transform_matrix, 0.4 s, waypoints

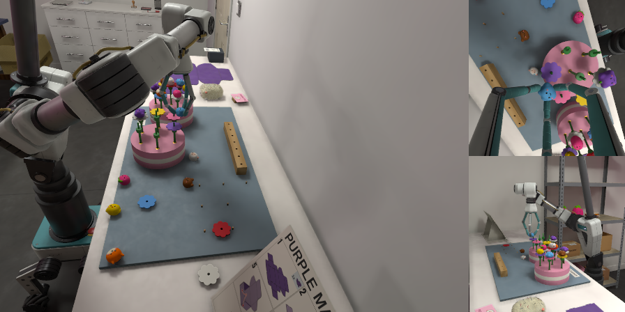R 507 -27 199, 1 0 -100, -59 80 -1, 31, tips 0 -21 199, 19 11 199, -20 12 199. Base. Camera 505 -844 652, 20 76 -62, 98 -17 11
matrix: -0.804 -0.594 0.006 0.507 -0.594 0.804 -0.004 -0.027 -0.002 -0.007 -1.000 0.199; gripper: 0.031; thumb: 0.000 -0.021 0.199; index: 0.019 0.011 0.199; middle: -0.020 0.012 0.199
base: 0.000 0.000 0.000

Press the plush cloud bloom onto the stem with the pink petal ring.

matrix: -0.862 -0.507 0.002 0.480 -0.507 0.862 0.001 0.013 -0.002 0.000 -1.000 0.201; gripper: 0.017; thumb: 0.000 -0.012 0.197; index: 0.007 0.004 0.195; middle: -0.006 0.002 0.194
